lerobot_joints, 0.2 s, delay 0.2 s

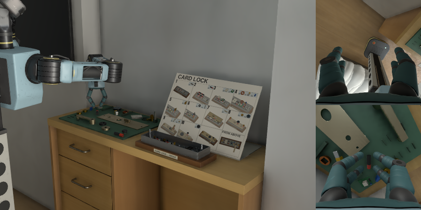R joints 82 25 -85 85 -96 96 109, 492 -92 69, -7 -6 -100, -66 75 0, 20, tips 19 -18 132, 19 18 131, -19 19 132, -19 -18 131. L joints 129 86 -94 134 -63 112 -14, 299 302 256, 0 0 -100, 39 -92 0, 112, tips 19 66 131, 19 -66 131, -19 -66 131, -19 66 131. Torso joints 647. Base. Camera -967 -1399 613, 81 52 -27, 54 -84 0
{"right_j1.pos": 81.9, "right_j2.pos": 25.3, "right_j3.pos": -85.0, "right_j4.pos": 85.4, "right_j5.pos": -95.6, "right_j6.pos": 95.7, "right_j7.pos": 108.7, "right_grip.pos": 18, "right_thumb_x.pos": 18.6, "right_thumb_y.pos": -18.1, "right_thumb_z.pos": 131.6, "right_index_x.pos": 18.6, "right_index_y.pos": 18.5, "right_index_z.pos": 131.3, "right_middle_x.pos": -18.6, "right_middle_y.pos": 18.7, "right_middle_z.pos": 131.5, "right_ring_x.pos": -18.6, "right_ring_y.pos": -18.4, "right_ring_z.pos": 131.3, "left_j1.pos": 128.7, "left_j2.pos": 85.8, "left_j3.pos": -94.3, "left_j4.pos": 133.7, "left_j5.pos": -63.1, "left_j6.pos": 112.0, "left_j7.pos": -14.1, "left_grip.pos": 100, "left_thumb_x.pos": 18.6, "left_thumb_y.pos": 66.1, "left_thumb_z.pos": 131.0, "left_index_x.pos": 18.6, "left_index_y.pos": -66.1, "left_index_z.pos": 131.0, "left_middle_x.pos": -18.6, "left_middle_y.pos": -66.1, "left_middle_z.pos": 131.0, "left_ring_x.pos": -18.6, "left_ring_y.pos": 66.1, "left_ring_z.pos": 131.0, "t1.pos": 646.6, "forward.pos": 0.0, "left.pos": 0.0, "turn_left.pos": 0.0}

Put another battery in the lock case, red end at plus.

{"right_j1.pos": 81.6, "right_j2.pos": 25.3, "right_j3.pos": -85.3, "right_j4.pos": 85.4, "right_j5.pos": -96.0, "right_j6.pos": 95.1, "right_j7.pos": 108.7, "right_grip.pos": 18, "right_thumb_x.pos": 18.6, "right_thumb_y.pos": -18.1, "right_thumb_z.pos": 131.6, "right_index_x.pos": 18.6, "right_index_y.pos": 18.6, "right_index_z.pos": 131.2, "right_middle_x.pos": -18.6, "right_middle_y.pos": 18.7, "right_middle_z.pos": 131.4, "right_ring_x.pos": -18.6, "right_ring_y.pos": -18.5, "right_ring_z.pos": 131.3, "left_j1.pos": 128.7, "left_j2.pos": 85.8, "left_j3.pos": -94.3, "left_j4.pos": 133.7, "left_j5.pos": -63.2, "left_j6.pos": 112.0, "left_j7.pos": -14.1, "left_grip.pos": 100, "left_thumb_x.pos": 18.6, "left_thumb_y.pos": 66.1, "left_thumb_z.pos": 131.0, "left_index_x.pos": 18.6, "left_index_y.pos": -66.1, "left_index_z.pos": 131.0, "left_middle_x.pos": -18.6, "left_middle_y.pos": -66.1, "left_middle_z.pos": 131.0, "left_ring_x.pos": -18.6, "left_ring_y.pos": 66.1, "left_ring_z.pos": 131.0, "t1.pos": 646.6, "forward.pos": 0.0, "left.pos": 0.1, "turn_left.pos": 0.0}
